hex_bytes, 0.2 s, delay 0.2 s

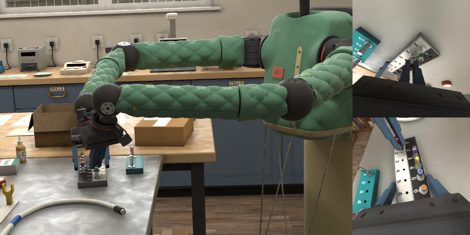R -269 492 1672, 11 71 -70, -99 0 -15, 80. L -242 458 1571, -27 91 33, -78 0 -63, 8. Camera 511, -1 21 98, 100 4 0

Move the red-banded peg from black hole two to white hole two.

7FC8047FD8008008005DA80C803806800800800FF2
